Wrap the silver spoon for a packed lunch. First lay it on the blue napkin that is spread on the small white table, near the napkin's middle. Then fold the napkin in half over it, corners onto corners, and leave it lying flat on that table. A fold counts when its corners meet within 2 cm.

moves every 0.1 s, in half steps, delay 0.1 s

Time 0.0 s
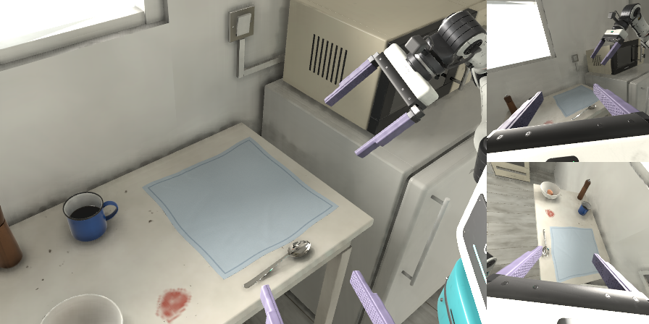C539 R554638446433574496466475591128e646628491 L528642356475507597597507524128e580695258

hold
R500494500e500494500 L500494500
R500482500e500482500 L500482500e500482500
R500466500e500468500 L500466500e500466500
R500454500e495458501 L500454500e496456500
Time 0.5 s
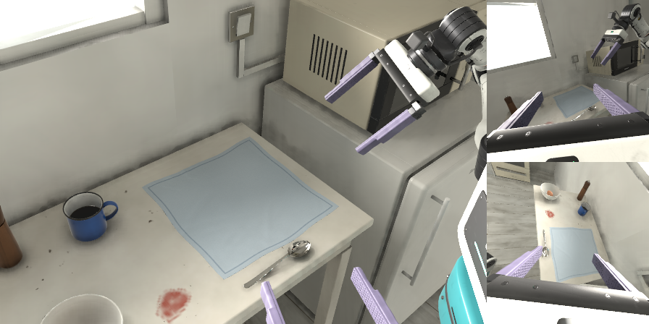C539 R554635446433574496466475591128e645626492 L528639356475507597597507524128e580693258

R500446500e484458504 L500446500e489452498
R500452500e486460504 L500452500e494456499
R500460500e500460500 L500462500e503460499
R500462500e503458499 L500462500e503460499
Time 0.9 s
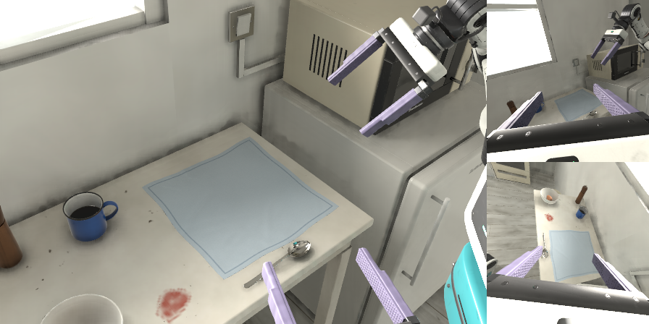C539 R554624446434575496466475591128e643618492 L528628356475507597597507524128e578683258

R500466500e508458498 L500464500e506462501
R500480500e517464494 L500478500e512474503
L500494500
hold
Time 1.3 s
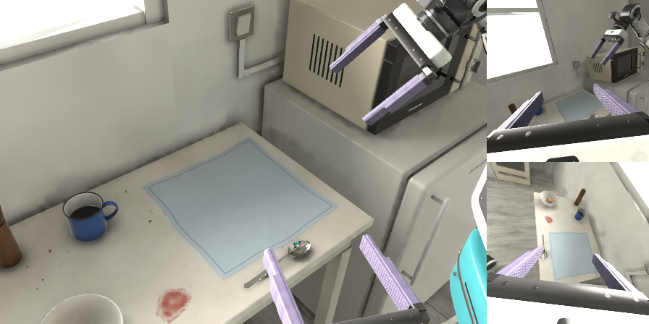C539 R554619446434575496466475591128e645609492 L528622356475507597597507524128e580675258

hold
hold
R500498500
R495508497499500497460
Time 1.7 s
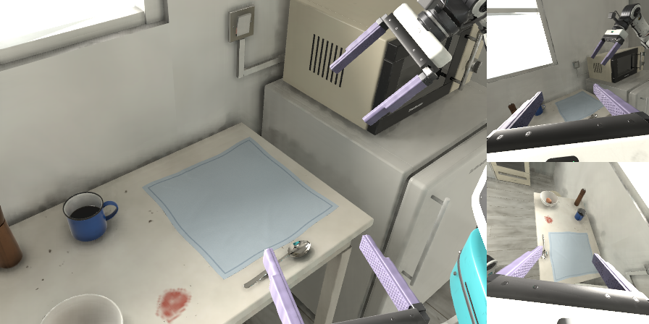C539 R554619446433574496466475591128e646609491 L528622356475507597597507524128e580675258

R485526494499500495460
R475548488499498490460
R464566482499496486460
R456580477498496483460
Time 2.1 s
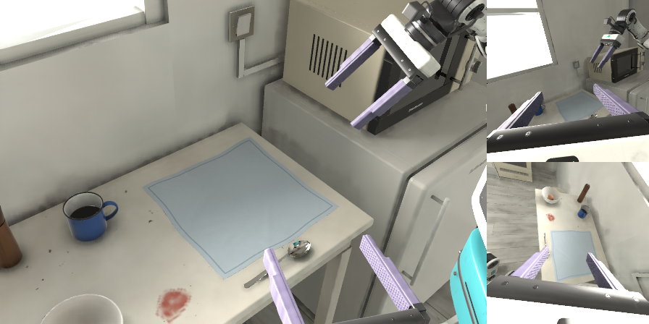C539 R550626444438578494464478591088e642609493 L528622356475507597597507525128e580675258

R452588475498496480460
R453590473497496482462
R454590471496496484500
R456588468495494488500
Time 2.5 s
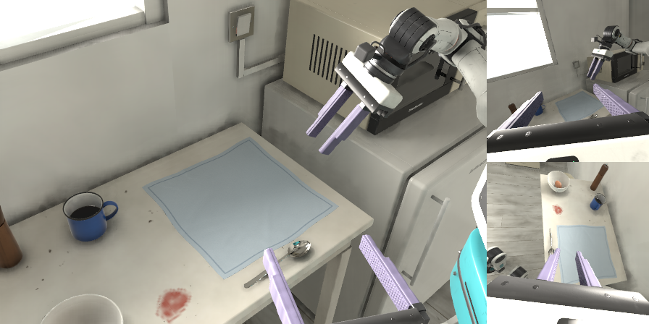C539 R539645438450586490458486590040e623615495 L528622356475507597597507525128e580675258

R457588466493492492500
R459588460493490496500
R461586456491488499500
R464586451489488503500
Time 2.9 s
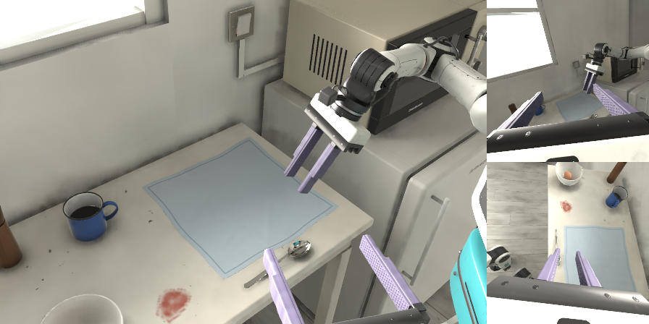C539 R530665430457588483452493587040e611624494 L528622356475507597597507525128e580675258

R466584448489486507500
R468584447487484511500
R469586450487486511500
R474582457490488510500e494534490
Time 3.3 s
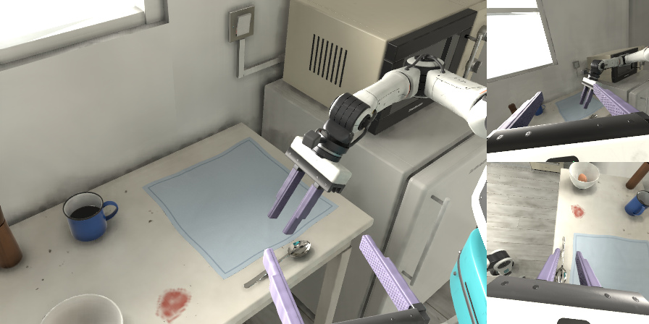C539 R523684419455584470443498582040e607634492 L528622356475507597597507525128e580675258

R480574470492492507500
R488562484495494504500
R496548495
R500530500499500502500
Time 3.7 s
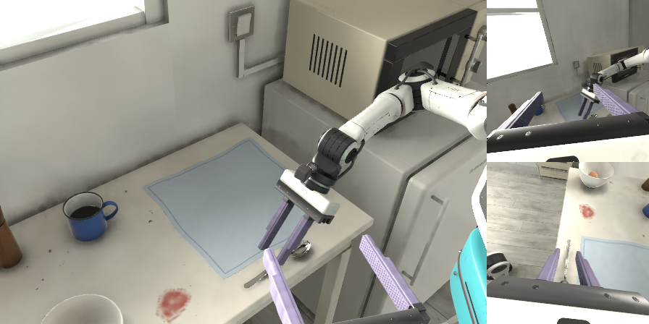C539 R520699413454581463438500578040e605641489 L528622356475507597597507524128e580675258

hold
hold
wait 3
R499502502
R497506501
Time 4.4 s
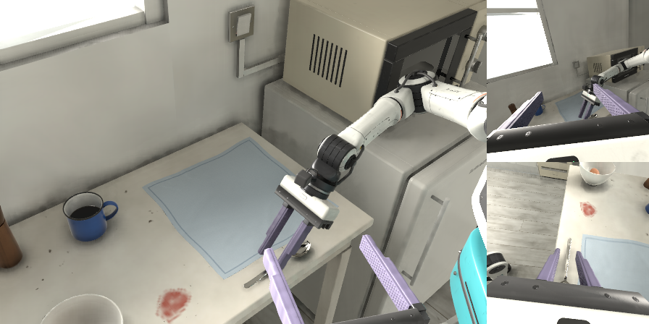C539 R520702413454581463438500579040e606642489 L528622356475507597597507524128e580675258

R497510501
R497510501
R499508502
R500510500
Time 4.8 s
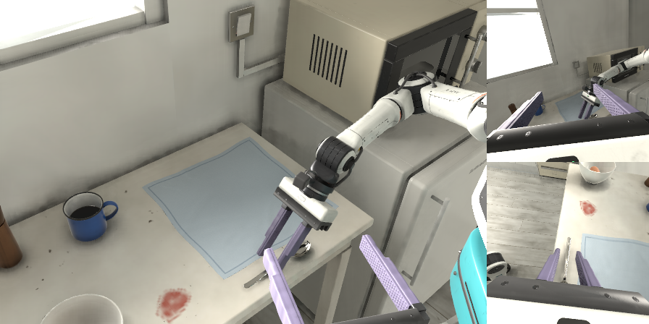C539 R519703413454581463438500579040e606643489 L528622356475507597597507524128e580675258

R500512500
R500512500
R500512500
R500512500
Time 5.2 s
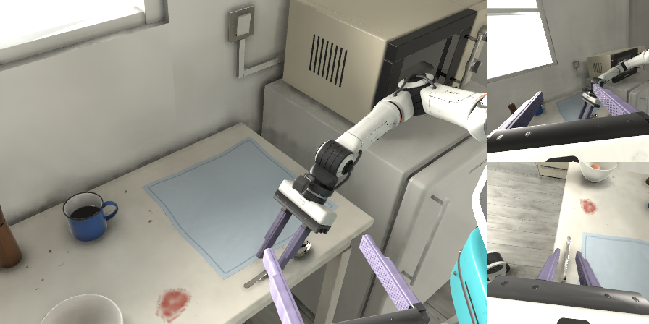C539 R519706413454581463438500579040e606644488 L528622356475507597597507524128e580675258

R500510500
R500510500
R500512500
R500512500
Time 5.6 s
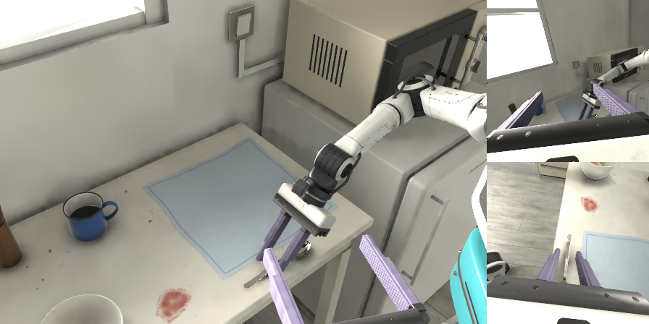C539 R519708413454581463438500579040e606645488 L528622356475507597597507524128e580675258

R500512500
R500512500
R500510500
R500500500
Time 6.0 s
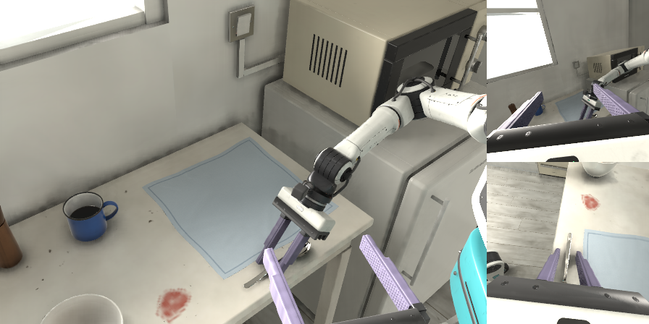C539 R519711413453581463438500578040e606646487 L528622356475507597597507524128e580675258

hold
hold
hold
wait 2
R500498500500498500460
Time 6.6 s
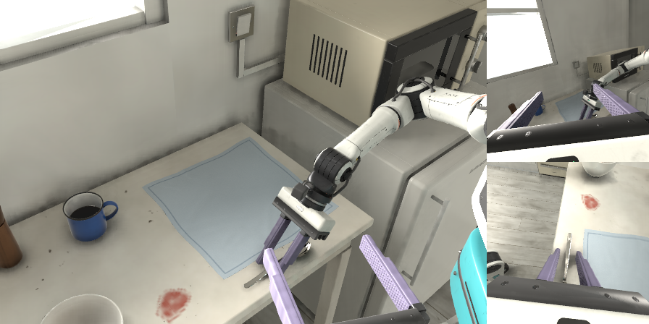C539 R519711413454581463438500579040e606646487 L528622356475507597597507524128e580675258

hold
hold
hold
hold
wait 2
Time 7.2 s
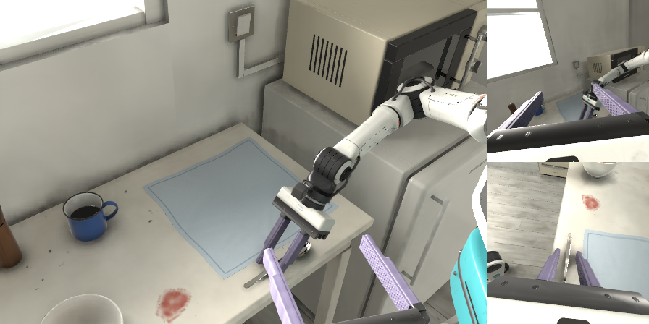C539 R519710413454581463437500578040e606645488 L528622356475507597597507524128e580675258

hold
hold
hold
R500480500
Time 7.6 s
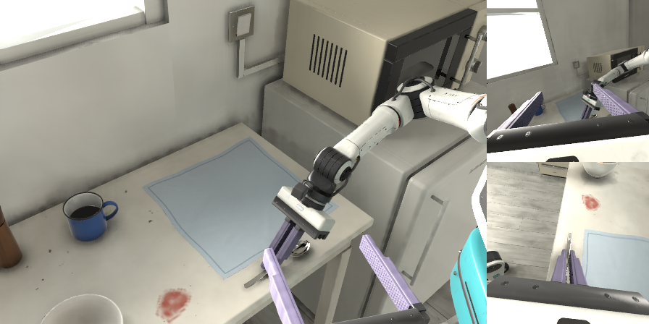C539 R519710413454581463437500578008e606645488 L528622356475507597597507524128e580675258

R499460502500502500500
R496446514500510500500
R493444528500518500500
R489458542500526500500
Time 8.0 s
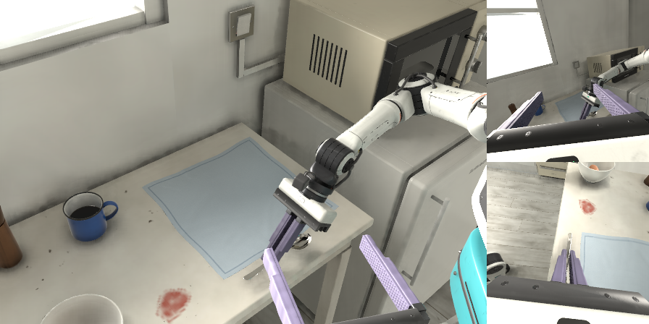C539 R519703415453581465440500580008e606643489 L528622356475507597597507524128e580675258

R486474552500532500500
R486486556500534500500
R485490558500534500500
R486494559500534500500
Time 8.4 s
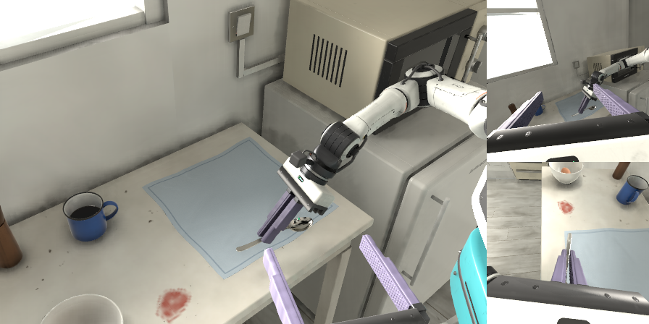C539 R516696425446581476459500591008e609638491 L528622356475507597597507524128e580675258

R487496557502534501500
R489496558502536501500
R488496560500536500500
R489498558500534500500
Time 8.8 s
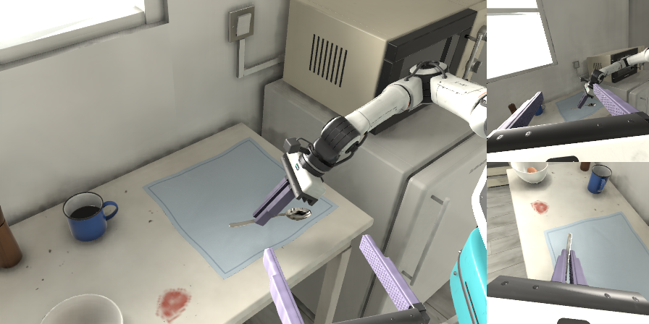C539 R513695438441580491485500599008e611637491 L528622356475507597597507524128e580675258

R489500558500534500500
R489500558501536498500
R488498556501534498500
R490500557502534501500
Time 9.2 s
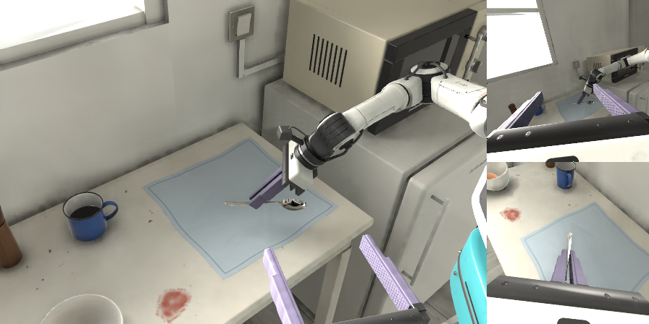C539 R511695451441581506511501599008e611638491 L528622356475507597597507524128e580675258

R490502557502534501500e488502497
R492502558500536500500e484504495
R492502558500536500500
R492504558500534500500
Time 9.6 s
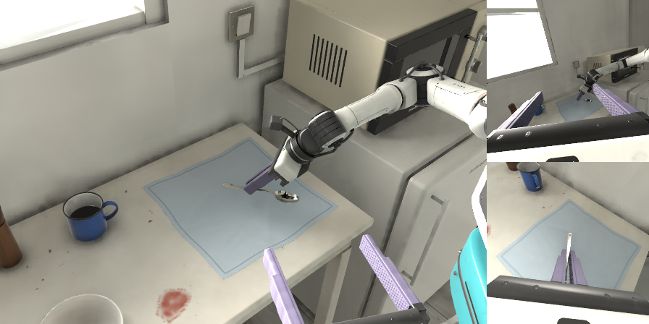C539 R509695463445581521537500593008e609639491 L528622356475507597597507525128e580675258

R490506557500534500500
R492510558501534498500
R494514554503534499500
R495522548502530501500
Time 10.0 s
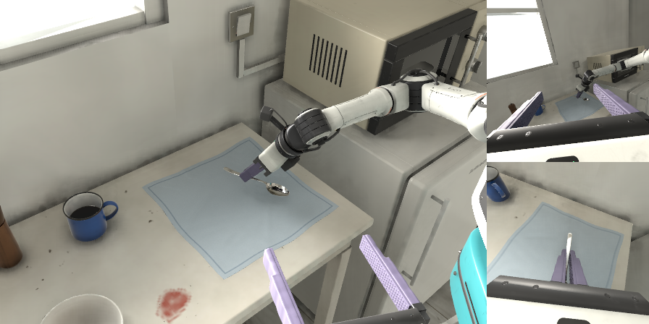C539 R507697476453581535559500581008e605642489 L528622356475507597597507525128e580675258

R495532541502524501500
R498542524500514500500
R500546507500506500500
R500540500
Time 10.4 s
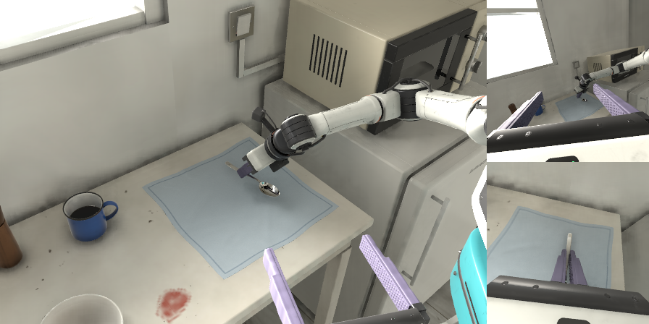C539 R506703485460581543573500569008e602646486 L528622356475507597597507525128e580675258

R498528499
R500514500
R501504498
hold
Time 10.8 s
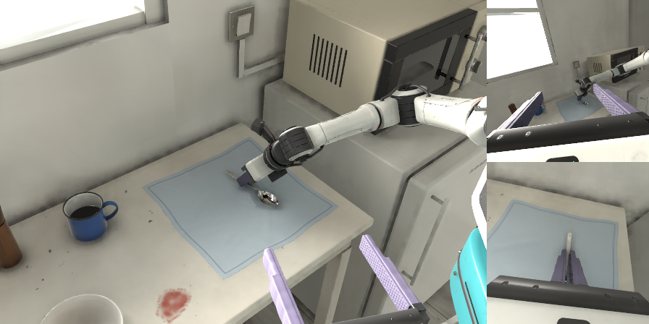C539 R506710485460581544573500568008e602649485 L528622356475507597597507524128e580675258

hold
R500500500500500500537 L493514512497498498460
L485530526493496496460
L476546541488492493460
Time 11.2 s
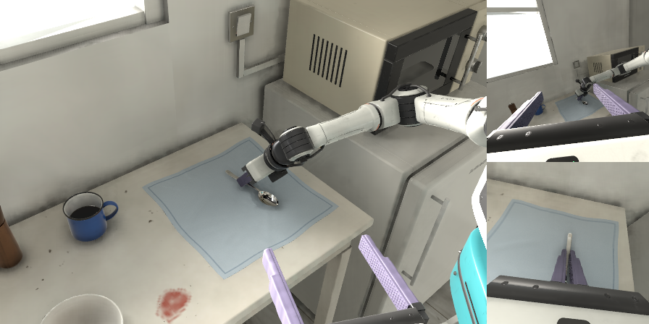C539 R506710485460581544573500568008e602649485 L527624357475508596597507525128e580675258

R500496500 L467560553484490491460
R500482500 L463568560483488490460
R496464500 L462572561481488489465
R476452498502496501500 L464572562479488488500
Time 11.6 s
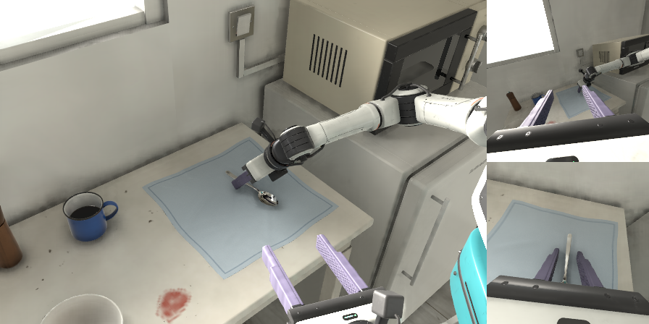C539 R506708485460580544573500568045e602648485 L521636368469520593595504531063e575676263

R453448498502494504500 L464574562479488488500e468508563
R429460495502492504500 L461574563481488489500e472508567
R412472493504490505500 L462574561479488488500e473504566
R404482490506488506500 L463576560479488488500e473500566
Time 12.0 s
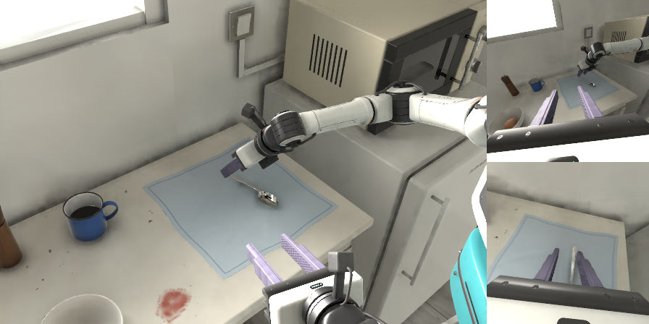C539 R496698484456579543570500571045e595647483 L513652381464536586592501538050e568677276

R403486492505486507500 L463576560478490490500e473496566
R403490492505486507500 L464576558477490489500
R401492491505488507500 L466576559478490487500
R401494491505488507500 L467578557479490488500
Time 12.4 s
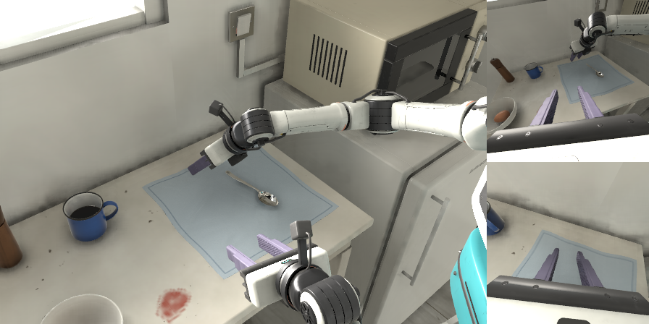C539 R475695482449576541563500577045e582649475 L505668394461552576589500545050e562676290

R401496491505486507500 L466578554479490488500
R402500489507486508500e437474449 L467580553479490488500
R407506490507488508500e436462447 L469580549479490488500
R424518495505490507500e449472445 L478576538484492491500
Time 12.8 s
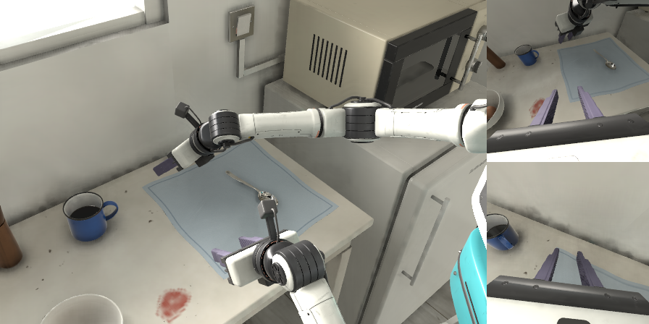C539 R454694480442572539556500583045e567645463 L497685407462567564586499552050e557672305

R446530497501492505500e459486444 L486566524491496495500e498492527
R473534498501496503500e475496460 L494554510497498498500e495494501
R491532499e490500481 L498538503e498500492
R499520502e499502495 L500522500e501502494
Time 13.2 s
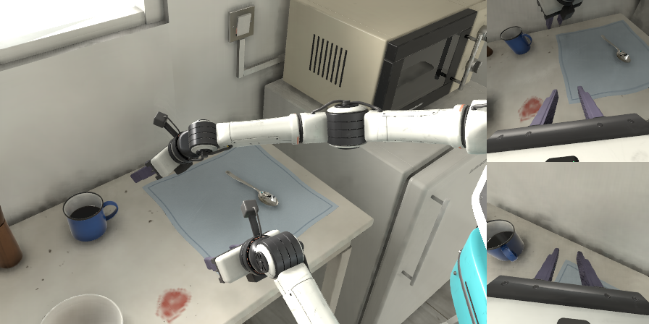C539 R442699479438570537551500586045e558641452 L494699412463574557584500555050e556669312

R500508500
hold
hold
R502508501500500500474 L501508498500500500466
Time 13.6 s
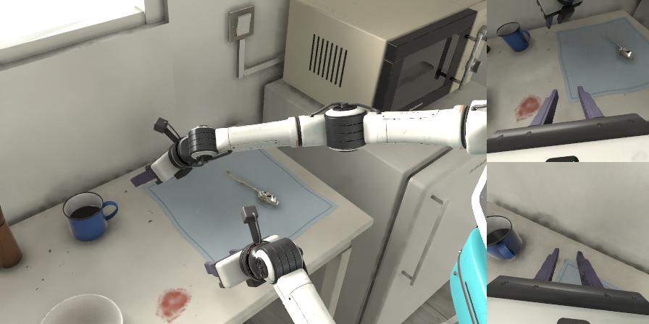C539 R441702479438569537551500586045e557641451 L494703413463574557584500555050e556670311

R502518501 L501516498
R500526500502500501500 L499524497
R500528500 L499528497
R502524501 L501526498
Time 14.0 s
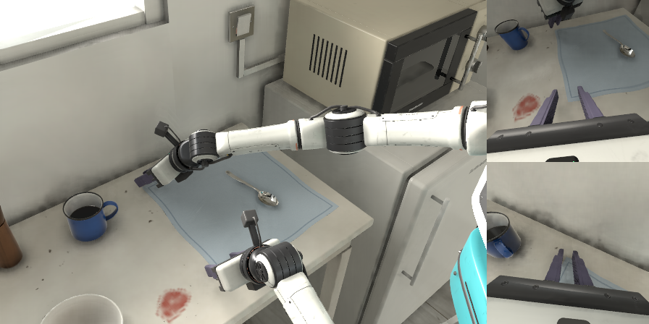C539 R442706479438569537551500586019e557642449 L494706412463574557584500555048e557671311

R502518501 L501518498499500502500
R500510500 L500508500
R500504500
hold
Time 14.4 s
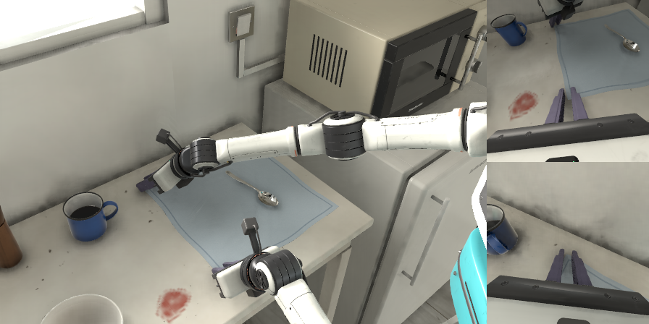C539 R442710479438569537551500586019e556644447 L494710412463574556584501555016e558672311

L500500500
hold
R500502500 L500502500
R500506500 L500504500
R500508500
R500510500 L500504500
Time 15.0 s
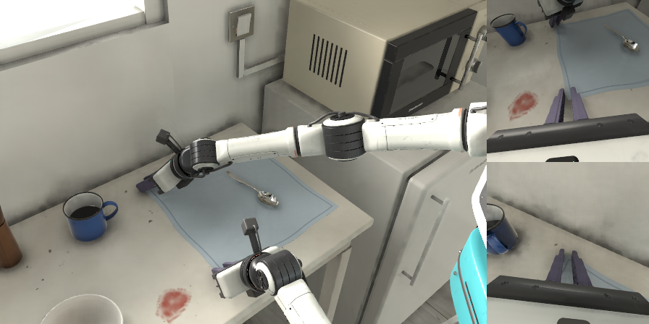C539 R442710479437568537551500586019e556644446 L494710412463574556584501555016e558672311

hold
hold
R502510501498500499481 L500502500498500499484
hold
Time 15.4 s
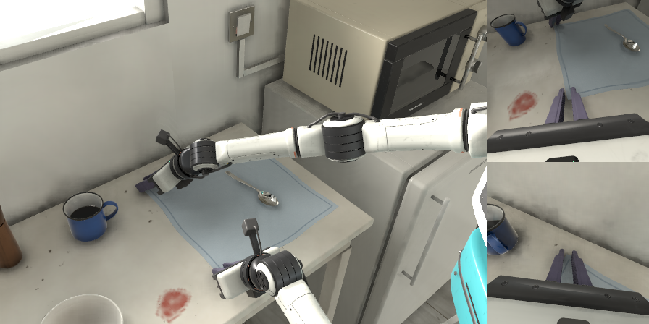C539 R441710479437568538551500586019e555643445 L494710412462573556584501555016e558672311

hold
hold
hold
R503508499 L500504500
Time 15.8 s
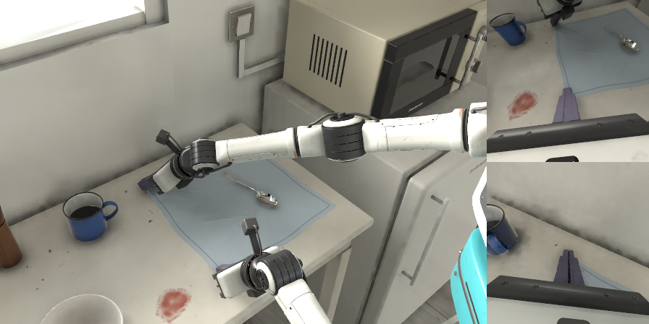C539 R441710479437568537551500586002e555643445 L494710412463574556584501555000e558672311

L500506500
R502510501
hold
L498508499
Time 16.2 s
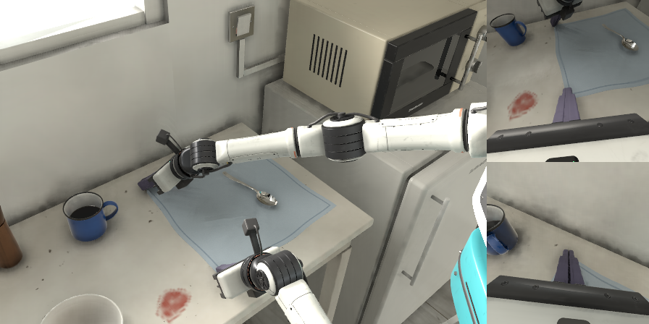C539 R441710479437568537551500586002e555643445 L494710412462574556584501555000e558672311

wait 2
R501494498 L497492498
R499478497 L495476497
R497468498 L496464500
R497468498 L498468499
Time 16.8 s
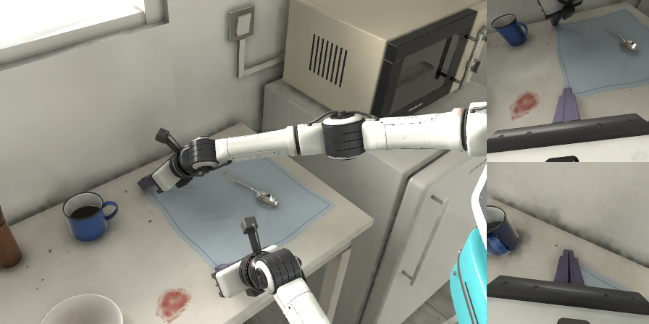C539 R441708479438569537551500586002e556643447 L493708412463574556584501555000e557671311

R498482499 L497482498
L498494499
hold
hold
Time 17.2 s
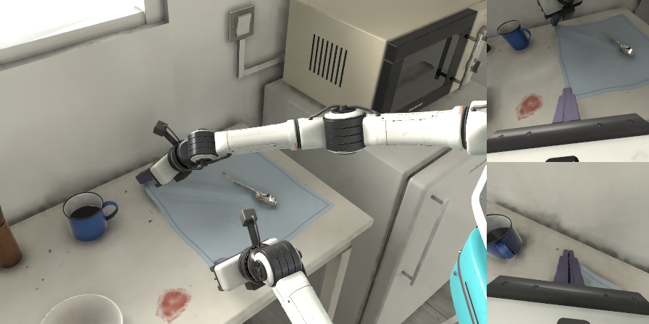C539 R441704479438569537551500586002e556642449 L493704411463574556584501555000e556670311

R500500500 L501504503503500499517
L500510504
L500516504
L500520504
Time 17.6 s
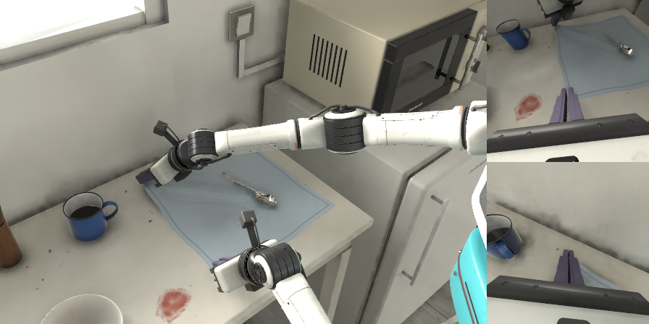C539 R441704479438569537551500586002e556642449 L493705412463574557584500555016e556670311

L501520503
L499518502
L500514500
L500510500
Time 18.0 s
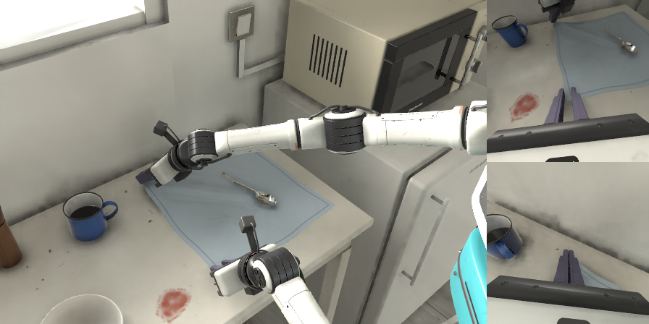C539 R441704479438569537551500586002e556642449 L493709413463574557584500555017e557671311

L500506500500498500500
hold
hold
hold
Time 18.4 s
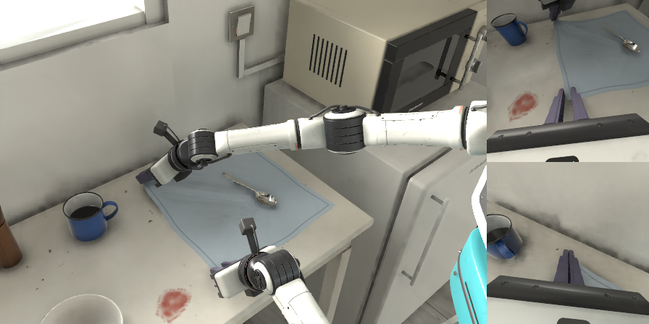C539 R441704479438569537551500586002e556642449 L493710413463573557583500556017e558671311

hold
L500502500
L500504500
L500506500
L501508498
hold
L500510500
